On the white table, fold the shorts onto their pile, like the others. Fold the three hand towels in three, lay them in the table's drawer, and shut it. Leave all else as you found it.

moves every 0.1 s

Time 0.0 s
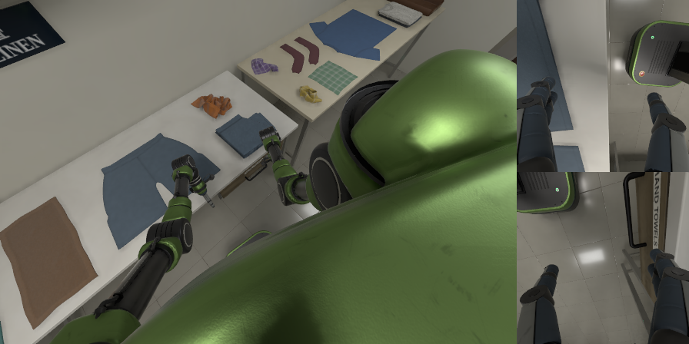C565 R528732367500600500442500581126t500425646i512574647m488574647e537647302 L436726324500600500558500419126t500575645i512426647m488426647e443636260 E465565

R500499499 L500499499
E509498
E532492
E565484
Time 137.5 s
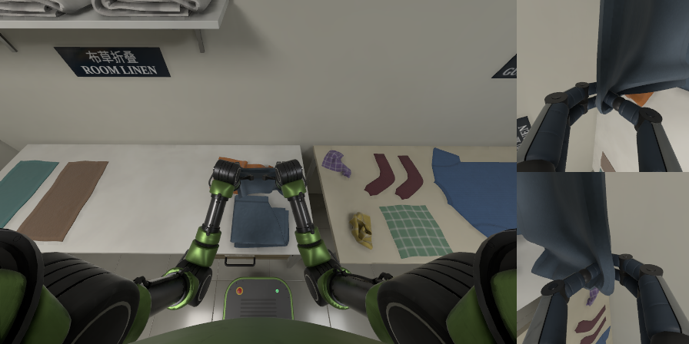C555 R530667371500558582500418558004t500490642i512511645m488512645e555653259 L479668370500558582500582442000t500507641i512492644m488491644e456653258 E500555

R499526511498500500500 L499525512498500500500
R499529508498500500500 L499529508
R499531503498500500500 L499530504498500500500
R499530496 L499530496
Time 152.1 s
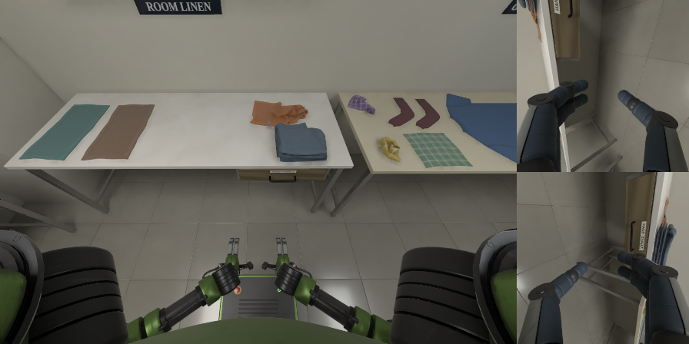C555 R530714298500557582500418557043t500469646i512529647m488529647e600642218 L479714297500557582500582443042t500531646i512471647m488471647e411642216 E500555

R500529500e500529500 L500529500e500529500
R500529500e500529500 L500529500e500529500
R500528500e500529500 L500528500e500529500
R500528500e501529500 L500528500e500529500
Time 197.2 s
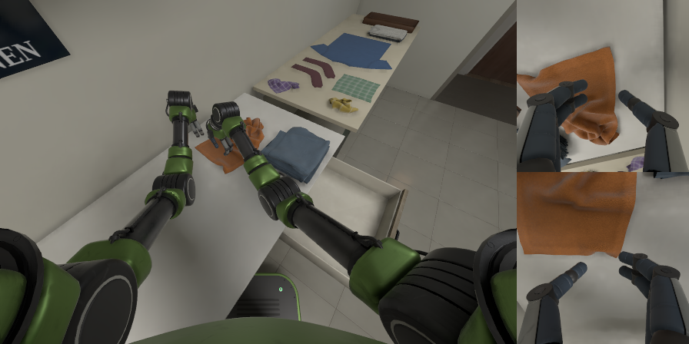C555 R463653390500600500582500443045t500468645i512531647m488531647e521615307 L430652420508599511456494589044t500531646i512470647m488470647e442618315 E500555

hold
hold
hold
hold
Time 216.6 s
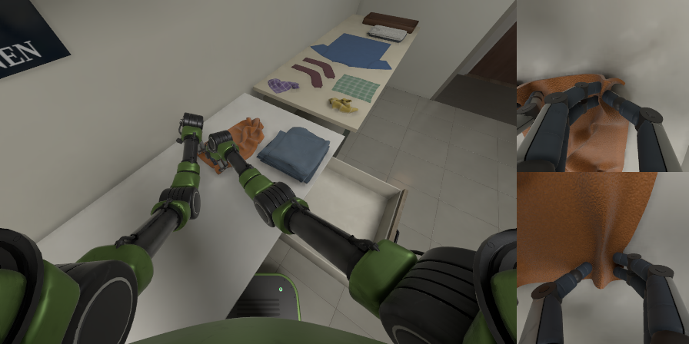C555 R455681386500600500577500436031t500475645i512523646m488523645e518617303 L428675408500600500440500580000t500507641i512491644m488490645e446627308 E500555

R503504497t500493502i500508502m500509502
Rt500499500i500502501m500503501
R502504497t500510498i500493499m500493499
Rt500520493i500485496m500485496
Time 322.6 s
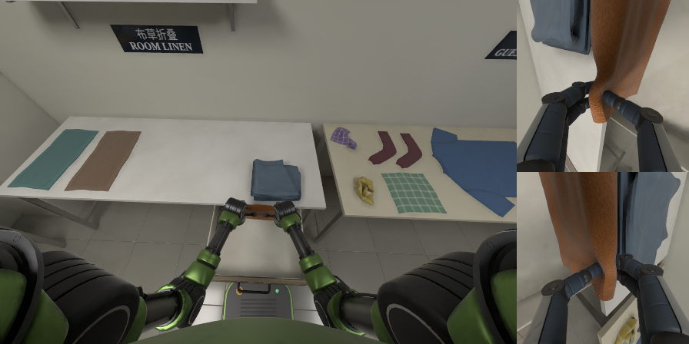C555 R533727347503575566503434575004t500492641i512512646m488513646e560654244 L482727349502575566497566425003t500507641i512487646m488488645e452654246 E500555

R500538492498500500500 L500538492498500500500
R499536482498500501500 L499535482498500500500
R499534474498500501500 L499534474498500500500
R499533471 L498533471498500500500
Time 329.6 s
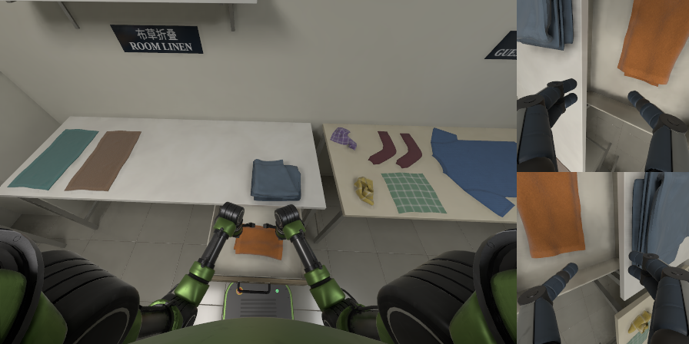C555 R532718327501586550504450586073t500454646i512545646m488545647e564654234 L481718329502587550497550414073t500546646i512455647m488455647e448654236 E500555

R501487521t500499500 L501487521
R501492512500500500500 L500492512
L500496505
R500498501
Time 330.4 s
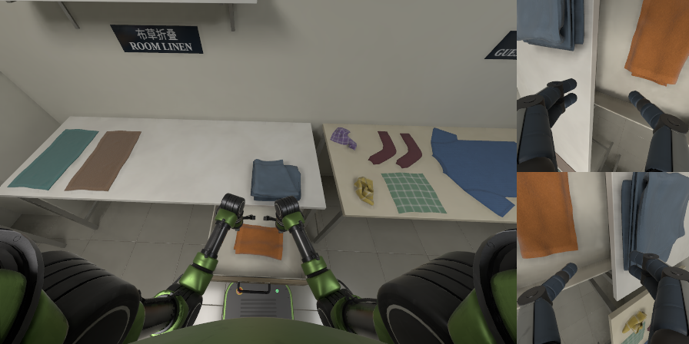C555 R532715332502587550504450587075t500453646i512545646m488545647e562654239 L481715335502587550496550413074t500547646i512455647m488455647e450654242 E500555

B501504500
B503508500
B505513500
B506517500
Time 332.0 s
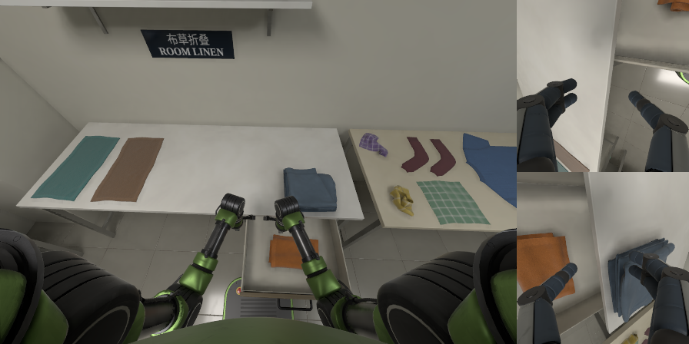C555 R532715333502587550504450586075t500453646i512545646m488545647e565654238 L481715335502587550496550413074t500547646i512455647m488455647e453654241 E500555

B522561499
B522564500
B522566499
B523568499
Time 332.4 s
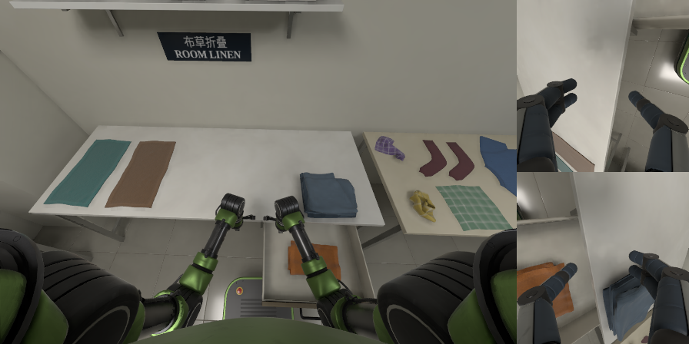C555 R532715332502587550504450587075t500453646i512545646m488545647e565654238 L481715335502587550496550413074t500547646i512455647m488455647e454654240 E500555

B524570499
B525572500
B525572499
B525573499
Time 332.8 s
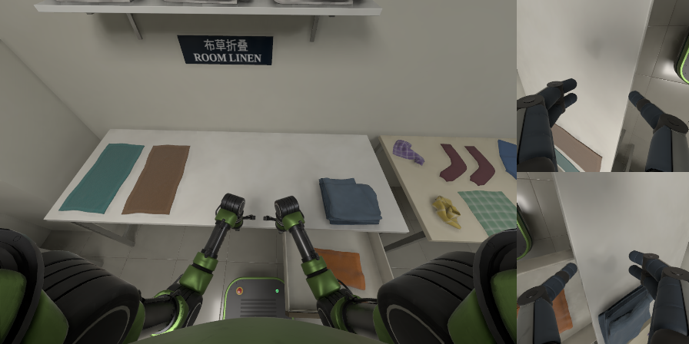C555 R533715333502587550504450587075t500453646i512545646m488545647e566654238 L482715335502587550496550413074t500547646i512455647m488455647e454654240 E500555

B525574499
B526575499
B526575499
B526575500
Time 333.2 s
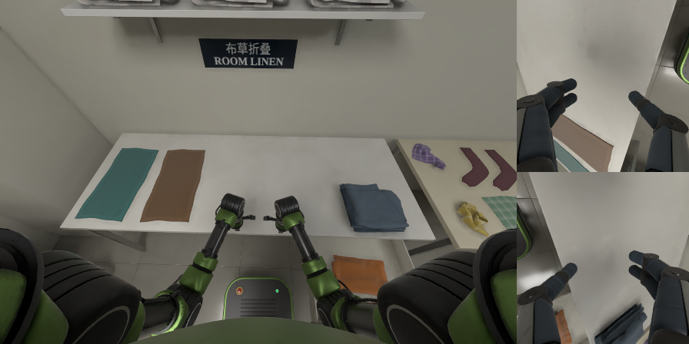C555 R532715332502587550504450587075t500453646i512545646m488545647e566654238 L481715335502587550496550413074t500547646i512455647m488455647e454654240 E500555

B525574500
B525574499
B525573499
B525572499
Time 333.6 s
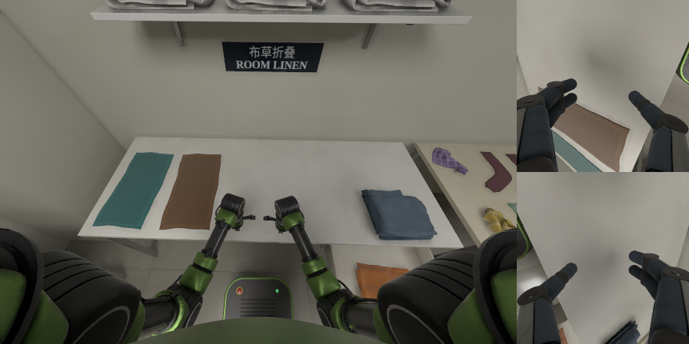C555 R533715332502587550504450587075t500453646i512545646m488545647e566654237 L482715335502587550496550413074t500547646i512455647m488455647e454654240 E500555

B525571499
B524570499
B523568499
B522565499
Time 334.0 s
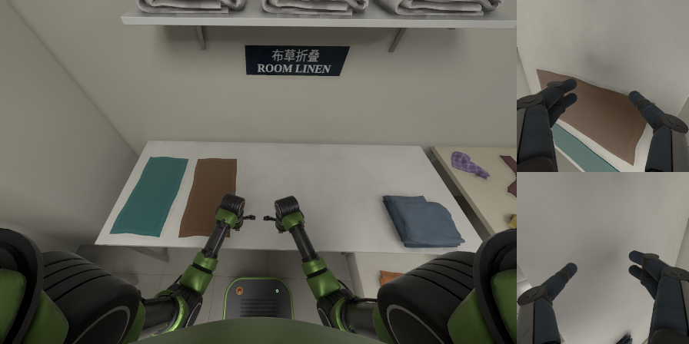C555 R533715332502587550504450587075t500453646i512545646m488545647e566654237 L482715335502587550496550413074t500547646i512455647m488455647e454654240 E500555

B522563500
B521561500
B520559499
B519556499
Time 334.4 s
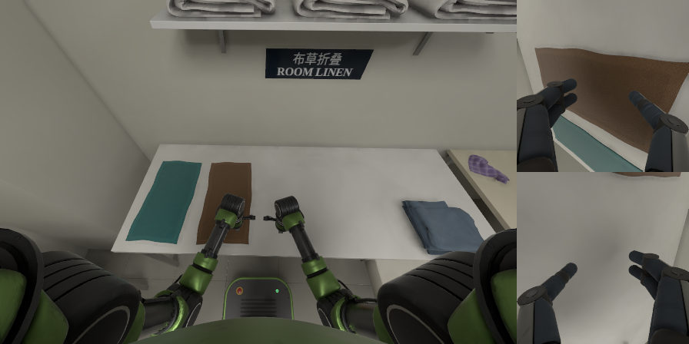C555 R533715332502587550504450587075t500453646i512545646m488545647e565654238 L482715335502587550496550413074t500547646i512455647m488455647e454654240 E500555

B519553500
B518550500
B516547499
B514543499
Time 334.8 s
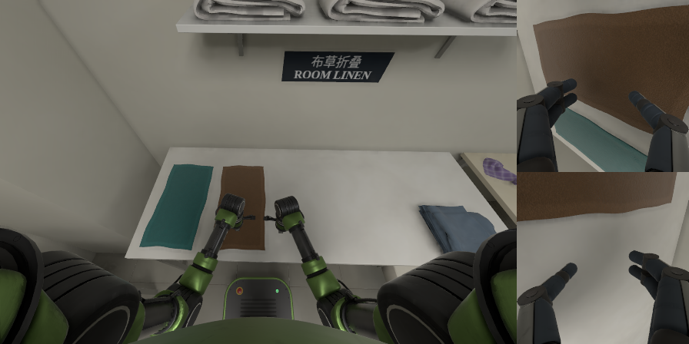C555 R533715332502587550504450587075t500453646i512545646m488545647e565654238 L482715334502587550496550413074t500547646i512455647m488455647e453654240 E500555

B513539499
B512535500
B511532500
B510528500
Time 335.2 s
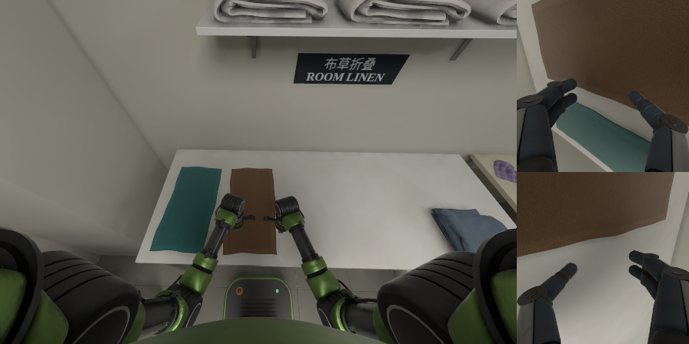C555 R533715332502587550504450587075t500453646i512545646m488545647e564654238 L482715335502587550496550413074t500547646i512455647m488455647e452654241 E500555

B509524499
B507520500
B505516500
B504511500
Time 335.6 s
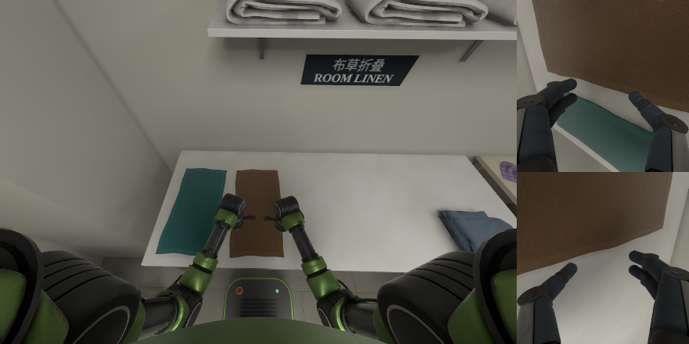C555 R533715332502587550504450587075t500453646i512545646m488545647e563654238 L482715334502587550496550413074t500547646i512455647m488455647e452654241 E500555

B502507500
L502499499500500500500
hold
L501499499
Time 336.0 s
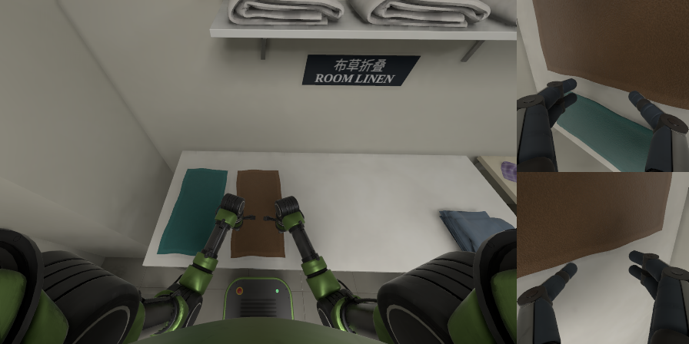C555 R533715332502587550504450586075t500453646i512545646m488545647e562654239 L482715335502587550496550413074t500547646i512455647m488455647e451654242 E500555

hold
hold
hold
hold
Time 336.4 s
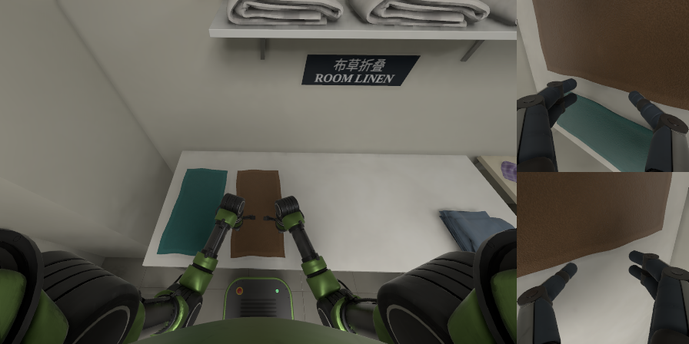C555 R533715332502587550504450587075t500453646i512545646m488545647e562654239 L481715335502587550496550413074t500547646i512455647m488455647e450654242 E500555

hold
hold
R500502501498500500500 L500502500498500500500
R499505504496500500500 L499505502496500500500
R498510507493499500500 L497510504494499500500
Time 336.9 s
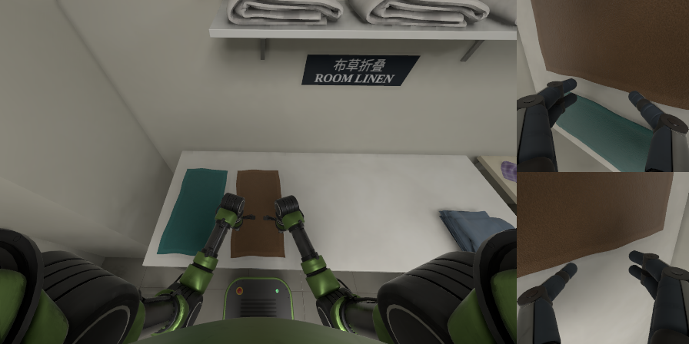C555 R532715333502587549504451587075t500453646i512545646m488545647e562654240 L481715335502588548496548413074t500547646i512455647m488455647e451654243 E500555

R497515510491499500500 L496514506491499500500
R496519512488498500500 L495519507488498500500
R496522513486498500500 L495522507486498501500
R497524512485498500500 L496525507485498501500
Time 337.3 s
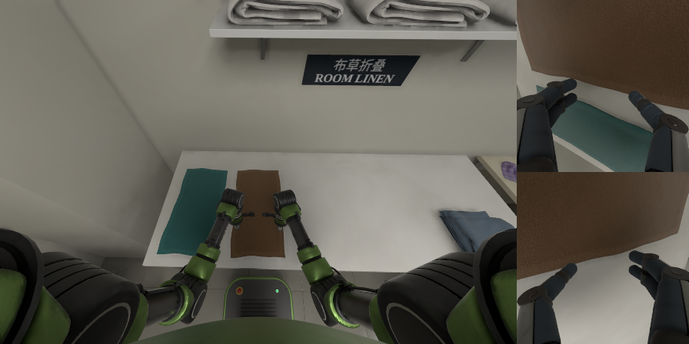C555 R531721336501592538502462592075t500453646i512545646m488545647e558654249 L480721337501592538498538408074t500547646i512455647m488455647e453654250 E500555

R498525510484499500500 L497526506485498501500
R498526507484499500500 L498526505484499500500
R498525505484499501500 L498525503484499500500
R499525503484499501500 L499524502484499500500
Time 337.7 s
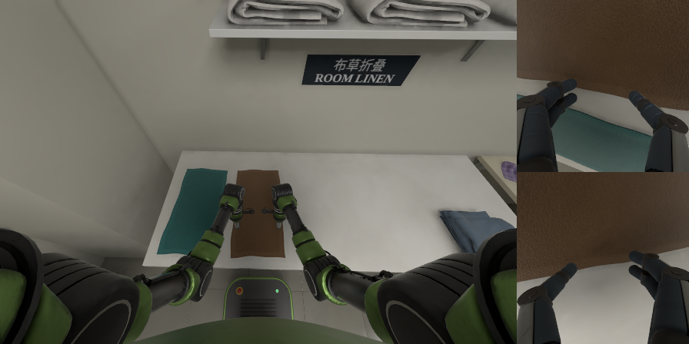C555 R531729339501598522501478598075t500453646i512545646m488545647e555652263 L479729338500598522499522402074t500547646i512455647m488455647e456652262 E500555

R500524502484499501500 L500523501484499500500
R500522501485499500500 L500522501485500500500
R500519500487500500500 L500520500487500500500
R500516499491500500500 L500517500490500500500
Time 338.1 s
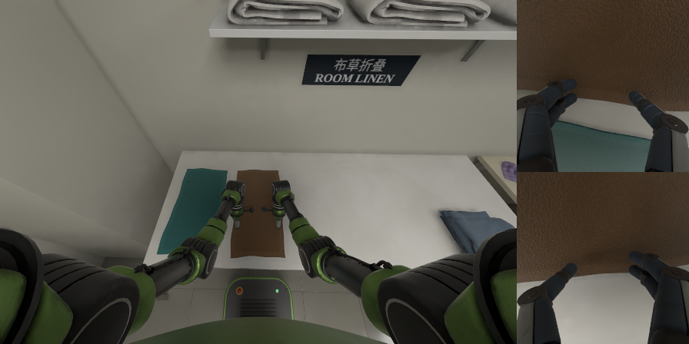C555 R530737339500600506500494600075t500453646i512545646m488545647e551647276 L479737338500600506499506400074t500547646i512455647m488455647e459648275 E500555

R500514499494500500500 L500514499
hold
R500504499 L500504498
hold
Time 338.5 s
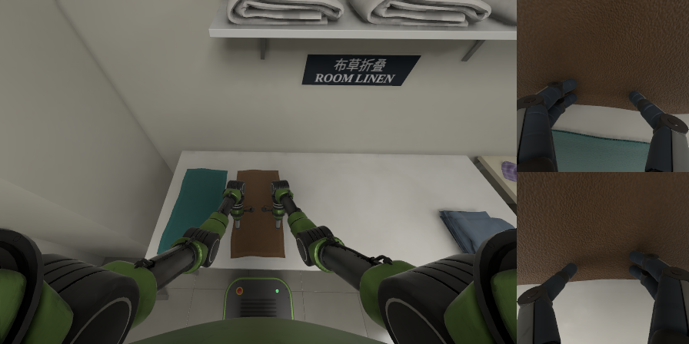C555 R530741339500600500500500600075t500453646i512545646m488545647e550645281 L479740338500600500500500400074t500547646i512455647m488455647e460645280 E500555

hold
hold
R500500499
R500501499 L500501499
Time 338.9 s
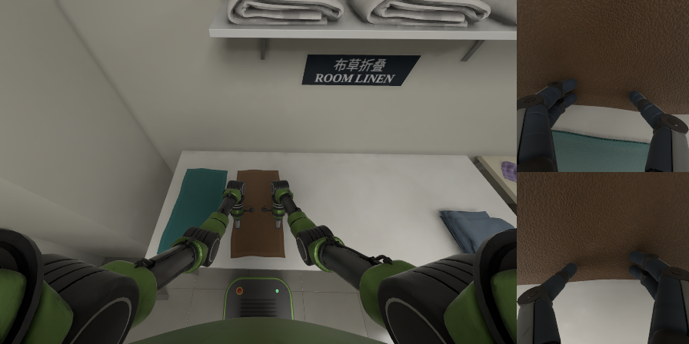C555 R530741339500600500500500600075t500453646i512545646m488545647e550645282 L479741338500600501500501400074t500547646i512455647m488455647e460645281 E500555

R500502499 L500502499
R500503499 L500503499
R500504499 L500503499
R500504499 L500504499
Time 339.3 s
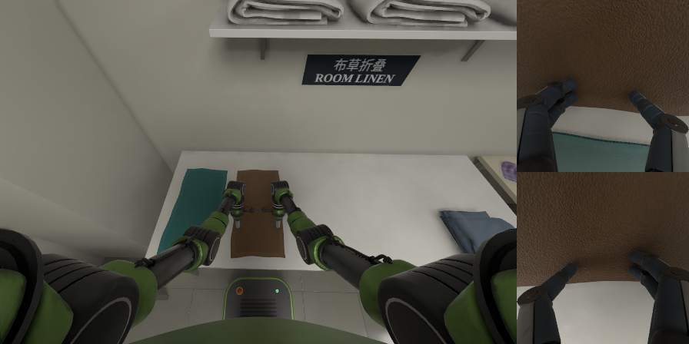C555 R530742339500600500500500600075t500453646i512545646m488545647e550644283 L479742338500600500500500400074t500547646i512455647m488455647e461645281 E500555

R500504499 L500504499
R501504499 L500504499
R501504499 L500503499
R501504499i500501500 L500503499i500499500
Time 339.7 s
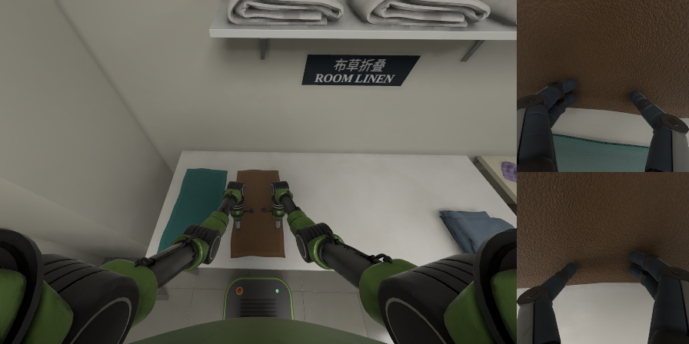C555 R531743339500600501500499600075t500453646i512545646m488545646e550644284 L479743339500600501500501400075t500547646i512455647m488455647e461644283 E500555

Rt500503500i500498500m500498500 Lt500497500i500502500m500502500
R500503498t500508499i500493500m500494500 Lt500491499i500507500m500507500
Rt500517498i500487499m500487499 Lt500481498i500515499m500515499
R500502498t500522497i500482499m500482499 L500502499499500500500t500476496i500520498m500520498
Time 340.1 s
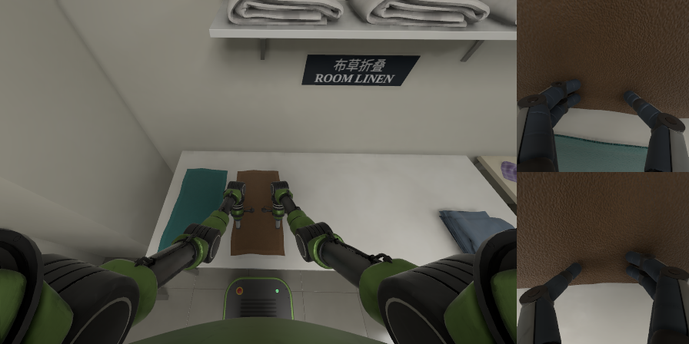C555 R530743339500600501500499600057t500464644i512537646m488538646e550643284 L479743339500600501500501400054t500535645i512464646m488463646e461644283 E500555

Rt500516498 L499502498t500484497
R501502497i500490499m500490499 L499502497t500492499i500511499m500511499
R501503497t500503501i500493500m500493500 L499502497i500506500m500506500
Rt500500502i500496501m500496501 Lt500500502i500503501m500503501
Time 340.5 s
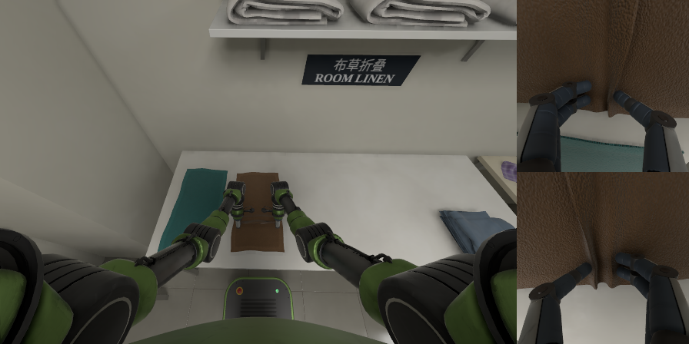C555 R530743339500600501500499600033t500476643i512525645m488526645e550644284 L479743339500600500500500400030t500524643i512476645m488476645e461644283 E500555

Rt500499501i500498501m500498501 Li500501501
Rt500499501 L500503497t500501501
Lm500501501
Rt500496501i500502501m500502501 Lt500505501i500497501m500497501
Rt500490501i500508501m500508501 Lt500510501i500491501m500491501
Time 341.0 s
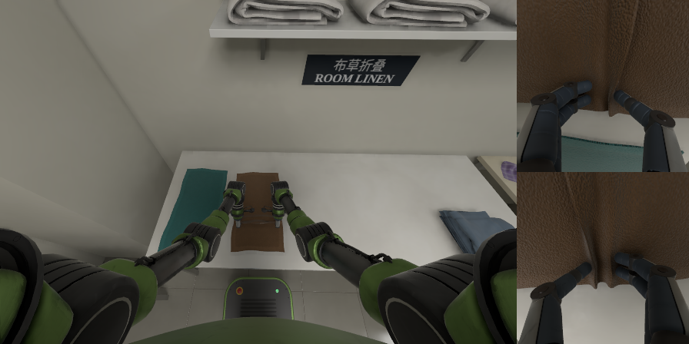C555 R530743340500600501500499600034t500475644i512525646m488526646e550643285 L479743339500600500500500400032t500525644i512476646m488476645e461644284 E500555

Rt500487501i500512501m500511501 L499503497t500514501i500487501m500487501
Rt500487501i500513501m500512501 Lt500513501i500486501m500487501
Rt500489501i500512501m500511501 L499502498t500511501i500488501m500488501
Rt500492501i500510501m500510501 Lt500508501i500490501m500490501
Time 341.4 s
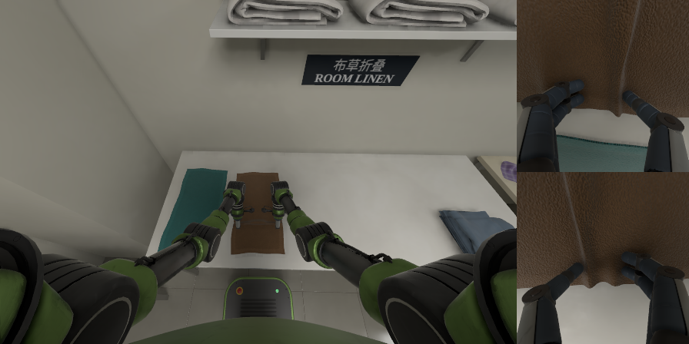C555 R530743340500600501500499600057t500462645i512536646m488535646e550643285 L479743339500600500499500400057t500538645i512464646m488464646e461644284 E500555

R501502499t500494501i500508501m500508501 Lt500506501i500492501m500492501
Rt500498501i500503501m500503501 L500503498t500499501i500499501m500499501
R501503498t500509499i500493500m500493500 Lt500489499i500508500m500508500
Rt500522495i500483497m500483497 Lt500477495i500518497m500518497
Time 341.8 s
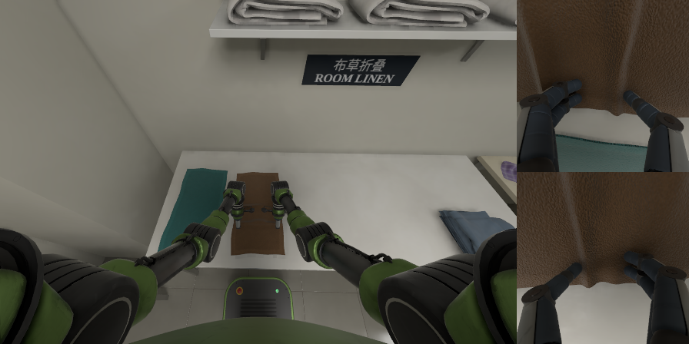C555 R531743340500600501500499600055t500464645i512536646m488536646e550643285 L479743339500600500500500400053t500535645i512464647m488464646e461644284 E500555

Rt500532490i500475494m500474494 Lt500467489i500527494m500526494
R500502497t500527491i500477494m500476494 Lt500475492i500523495m500523495
Rt500513497i500486498m500485498 Lt500488497i500513498m500514498
R500500498t500501502i500495501m500495501 Lt500501503i500503501m500505501
